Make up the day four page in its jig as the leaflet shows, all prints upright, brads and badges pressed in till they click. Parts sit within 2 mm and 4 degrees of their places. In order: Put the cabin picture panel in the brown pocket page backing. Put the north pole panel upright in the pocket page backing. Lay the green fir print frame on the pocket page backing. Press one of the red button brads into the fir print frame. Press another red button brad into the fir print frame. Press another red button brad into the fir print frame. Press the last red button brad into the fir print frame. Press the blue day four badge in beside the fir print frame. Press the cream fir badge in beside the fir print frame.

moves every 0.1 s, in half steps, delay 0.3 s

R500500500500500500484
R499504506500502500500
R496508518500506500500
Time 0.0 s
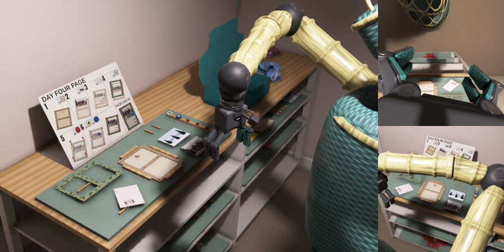C530 R531682525500600500421500438112e588617631

R494516540500514500500
R490526561500520500500
R486534579500526500500
R484540589500530500500
R483540593500532500500
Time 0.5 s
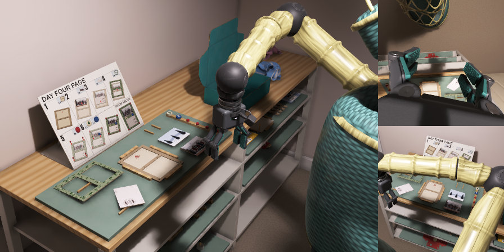C530 R530685533500600500416500446096e592619635

R483540593500532500500
R483540593502530500500
R483542593502530500500
R483540593500532500500
R483540593500532500500e540526535
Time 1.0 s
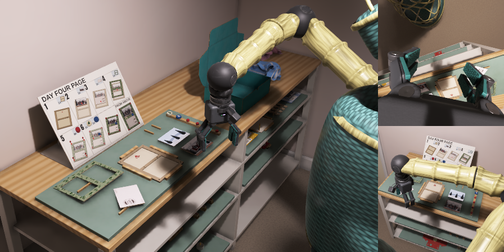C530 R525697559500600500404500473096e605625648

R483540593502532500500e536528532
R483542593502532500500
R483540593502532500500
R484540591502530500500
R483540593502530502500
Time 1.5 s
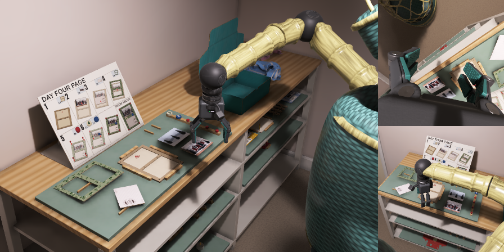C530 R521708585501600500400501504096e615632657

R481540592500532502500
R483540593500532500500
R483542593502532500500e517530516
R484544591502532500500
R485550587502532500500
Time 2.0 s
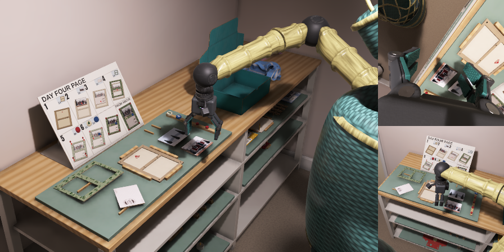C530 R517720611501600499406501533096e623639663

R486556569502526500500
R491562547502514502500
R495558525502506502500
R498544508
R498526500
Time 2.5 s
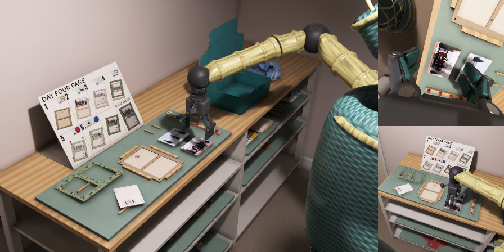C530 R513734631500600500417500556096e625648666

R498516498
R500508500500500500500
hold
hold
hold
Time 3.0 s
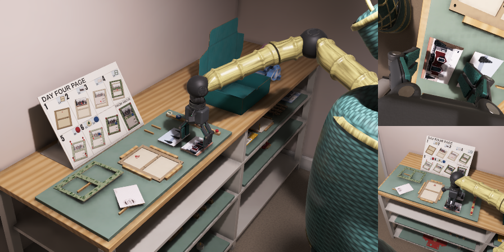C530 R513742633500600500417500556096e624652666

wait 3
R503510505
R506522509
R506528511500502500500
R504528509
R503522505
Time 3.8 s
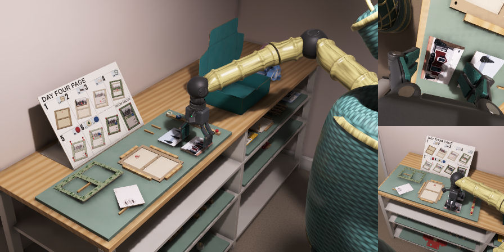C530 R514744634500600500417500556096e624653666

R502514500
R500506500
hold
R500500498500500500481
R500500498
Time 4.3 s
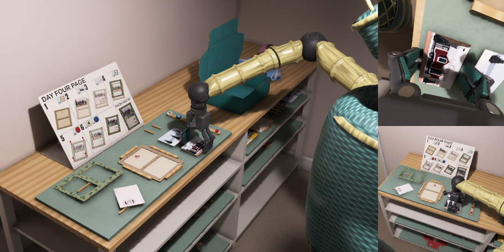C530 R515749635500600500418500557096e625655667

hold
hold
hold
R500500500500500500492
hold
hold
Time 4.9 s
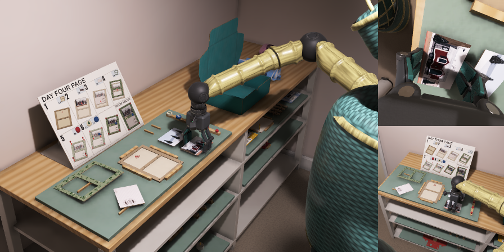C530 R515749635500600500418500557084e625655667

R500488500
R496474497
R480460490
R458456483e468490485
R432470474
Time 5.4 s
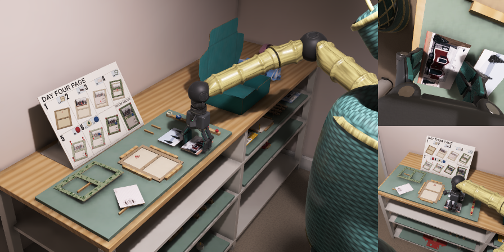C530 R514748635500600500418500557083e625655667

R413490464
R406500461
R406500461
R406500461
R406500461
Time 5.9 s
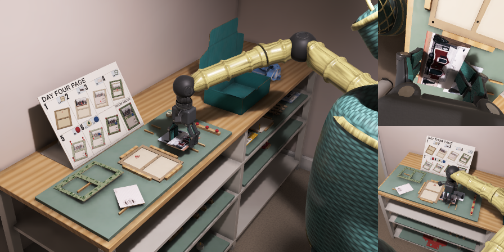C530 R495741628501600500418501557083e608654659

R406502461
R407502463
R419506467502498502500
R434510472
R458518483
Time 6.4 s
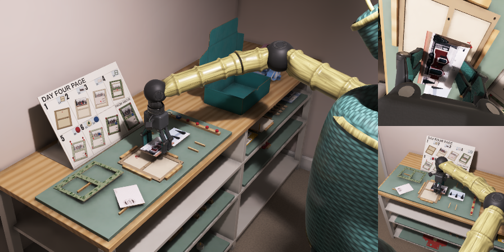C530 R470741617501600500418501557083e584658642

R479522492
R494520499
R500512500500500500500
R500506500
hold
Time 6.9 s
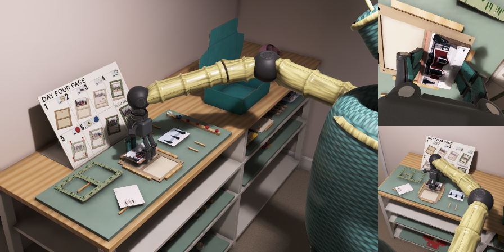C530 R459745613500600500417500556083e575663634

hold
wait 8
R500504500
R502508502500502500500
R502510502
R500510500
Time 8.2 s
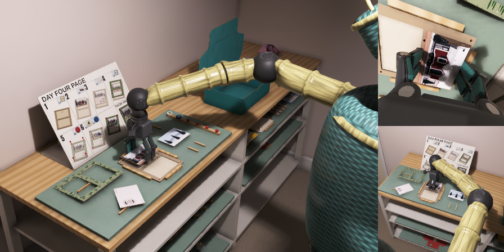C530 R459746613500600500417500556083e575664634

R500510500
R500508500
hold
hold
hold
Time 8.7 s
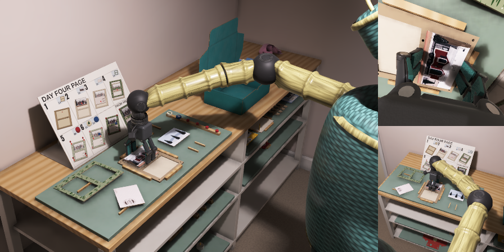C530 R459749614500600500418500557083e575665634

R500500500500500500510
R500500500500500500505
hold
hold
hold
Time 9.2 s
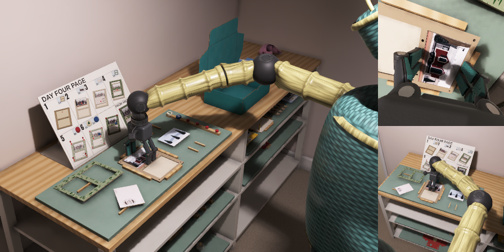C530 R460749614500600500418500557093e575665634

hold
R498496500
R498486500
R500478500
R502474498
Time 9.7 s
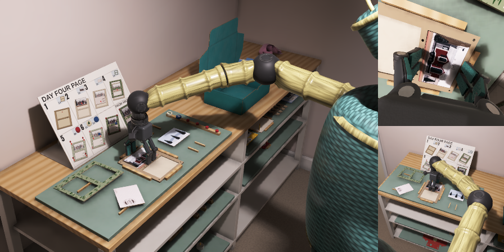C530 R459749614500600500418500557089e575665634

R502476498
R500484500
R498492500
hold
hold
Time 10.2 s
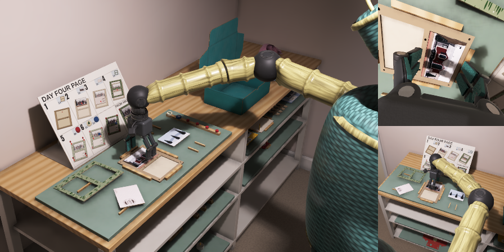C530 R460743614500600500418500557089e576662634

hold
R501488496500500500508
R500478490500504500500
R498480477500524500500
R497490463500546500500
R494496450500558500500
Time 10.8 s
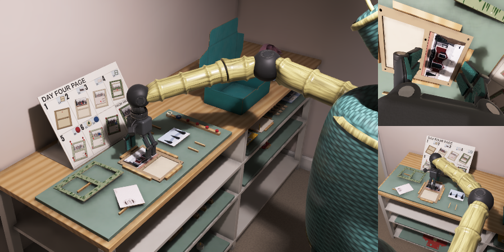C530 R459741613500600500418500557093e576660634

R493498442500564500500
R496498440500566500500
R496500440500566500500
R495500442500564500500
R496498440500564500500
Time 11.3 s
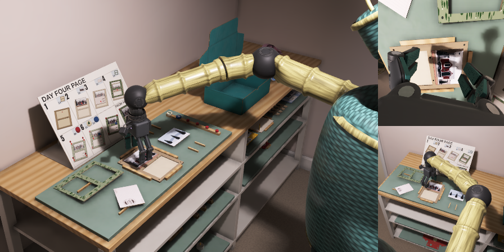C530 R458739603500600500449500586097e573657630

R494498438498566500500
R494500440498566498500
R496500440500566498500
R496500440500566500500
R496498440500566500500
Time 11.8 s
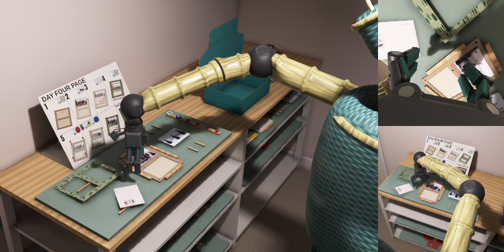C530 R456739584500600500516500599097e566653621

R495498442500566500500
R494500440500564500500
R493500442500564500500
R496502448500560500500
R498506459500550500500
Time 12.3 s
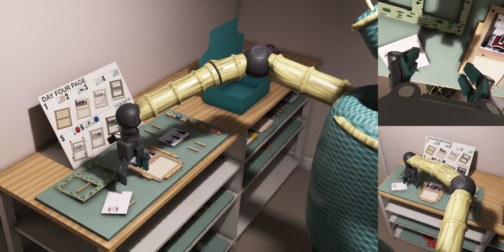C530 R455739568500600500571500570097e561649612

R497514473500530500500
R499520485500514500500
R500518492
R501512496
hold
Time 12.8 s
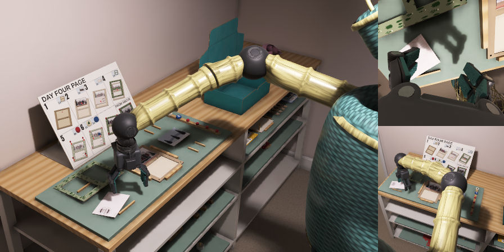C530 R454741557500600500594500533097e557648605

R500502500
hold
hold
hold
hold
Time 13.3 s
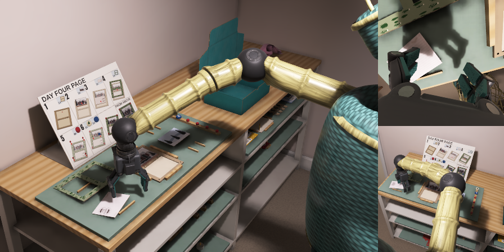C530 R454744556500600500595500532097e557649605

hold
B500500504
B500500517
B500500534
R499500496 B500500549
R499500494 B500500558
B500500563
B500500562
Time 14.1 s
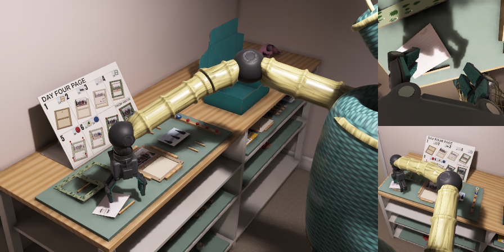C530 R450744543500600500592500539097e547649597

B500500554
B500500542
B500500526
R499498504
R499500506498500500500
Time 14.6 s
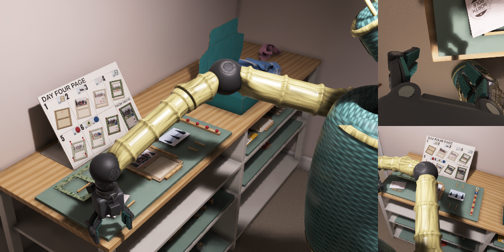C530 R445744500500600501581500558097e529649575

R501500504
hold
hold
hold
R500500508500504500500
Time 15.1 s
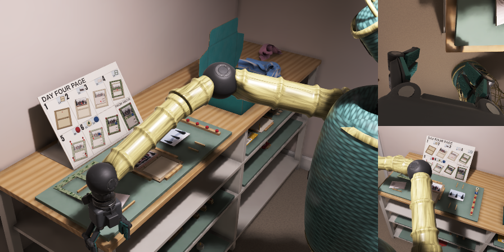C530 R445744495500600500580500561097e528649574

R498500518500510500500
R497500534500518500500
R498500549500524500500
R496500560500530500500
R495500566500532500500
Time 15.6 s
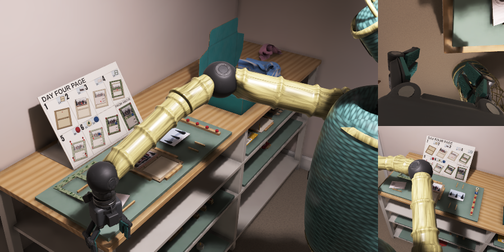C530 R445744498500600500583500556097e528648576

R494500568500534500500
R496500569500534500500
R496502569500534498500
R496502569500534498500
R494500568500534500500
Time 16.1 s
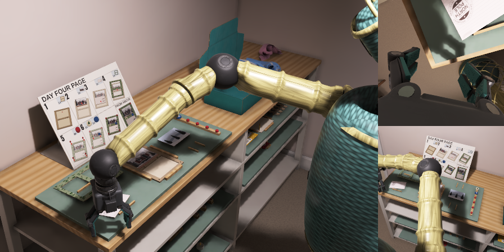C530 R444744515500600500596500529097e532645588

R494500568502534500500
R496500569502536500500
R497500567500534500500
R496500562500530500500
R495502554500526498500
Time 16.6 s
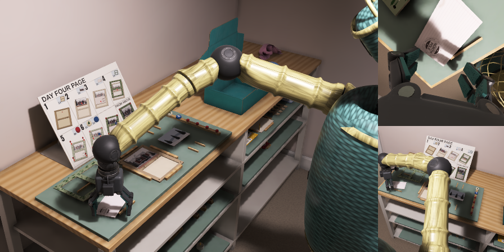C530 R442744534500600500600500496097e535642598

R496500538500520498500
R499500524500514500500
R499498516502508500500
R500498510502504500500
hold
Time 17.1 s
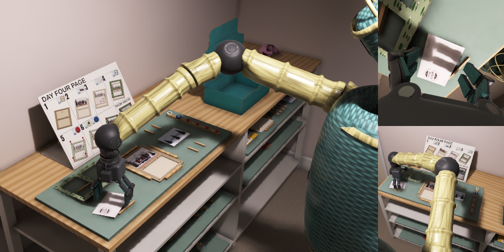C530 R442745548500600500596500472097e538642604

hold
R500500500
hold
hold
hold
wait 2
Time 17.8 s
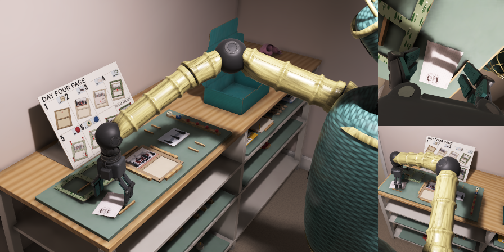C530 R442745550500600500595500469097e538641605

hold
R500500498
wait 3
R500508500498500498495
R500516500497502493500
R498520500498502491500
R498520500498502491500
R500516500497500493500
R500510500499500496500
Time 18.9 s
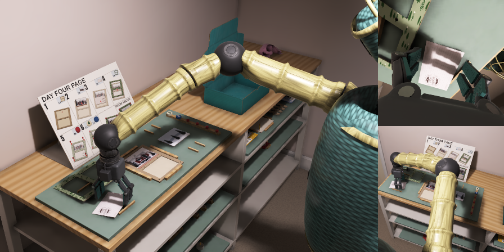C530 R441747550504600499595496468092e537645604

hold
hold
R500500500500500500486
hold
hold
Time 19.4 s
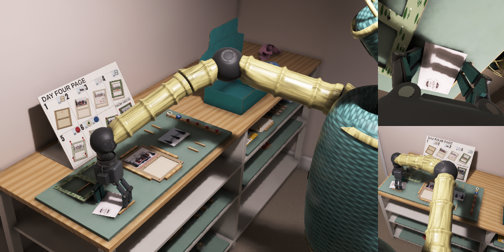C530 R441750550508600498594492468092e536648603

R505504497
hold
hold
R502496498
R501484494498500498513
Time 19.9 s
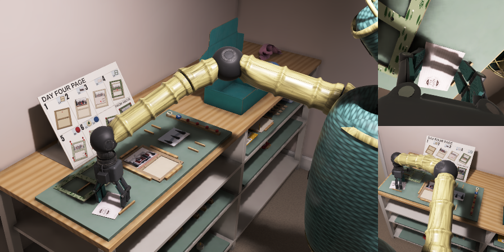C530 R441749550507600498594493468079e536647603

R493480472500500500500
R484486448501500504500
R479496433503500507500
R477502432502500509500
R480502445503500507500
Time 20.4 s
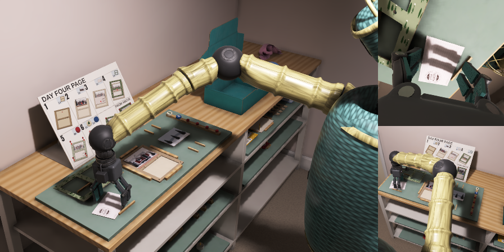C530 R439746544506600498594494468092e535646599

R489502463501500504500
R494502478
R495500487500500502500
hold
hold
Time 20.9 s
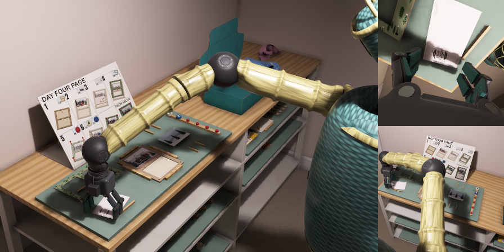C530 R435747531501600500595499468092e531647589

hold
hold
hold
R500506500502500502500
R502514500
R502516500
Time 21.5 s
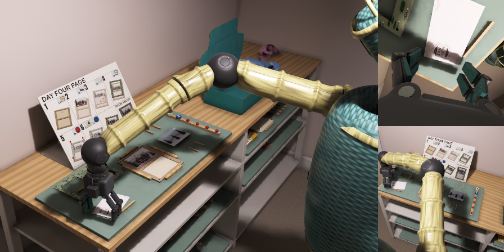C530 R434747530501600500595499468092e531647588

R500516502
R500514502502500500500
R500508500
hold
R500500500
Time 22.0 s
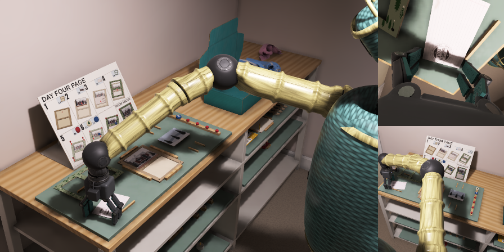C530 R434751531499600501595501468092e531649588

R500500500500500500486
hold
hold
R500504500
hold
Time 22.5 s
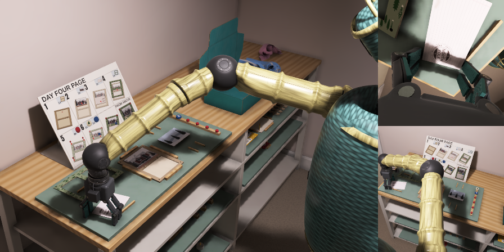C530 R435750531499600501595501468084e531649587

R500504500500500500493
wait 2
R500500500
R500498500
R498498502500504500500
R495498505500510500500
R490500508500516500500
R485500511500522500500
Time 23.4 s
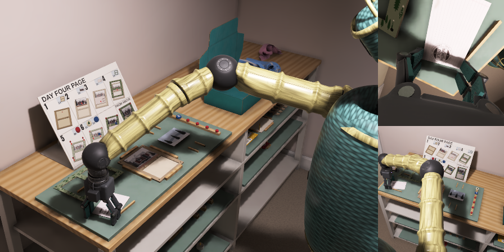C530 R434750531500600501594501467083e531649587

R483500513500524500500
R483498513500522500500
R488498510500518500500
R492500509500512500500
R497500505502506500500
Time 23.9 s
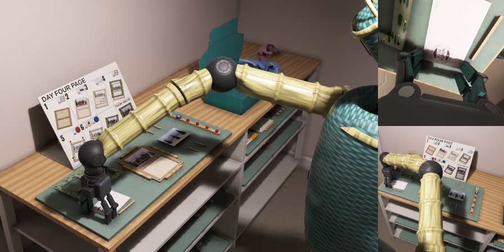C530 R431750534500600501586500449083e530650586

R498498502502504500500
R498500500
R500502500500500500510
R500500500500500502507
R500500500
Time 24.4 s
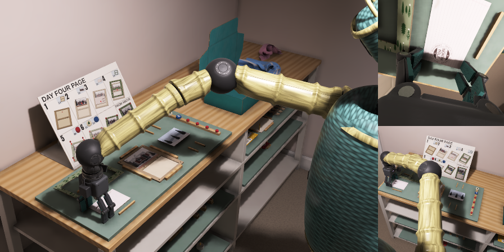C530 R429750535500600502583501444083e530651585

R500500500500500500500
R502498500
R502490502
R505484507
R516486522
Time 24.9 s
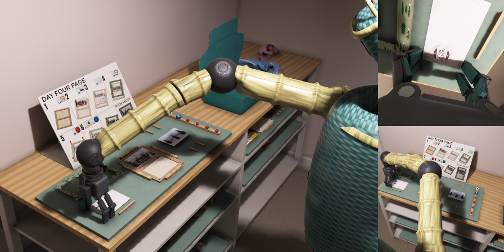C530 R429750535500600501583501444090e530650585

R527492538
R530496545
R529498540
R521500529
R514500523
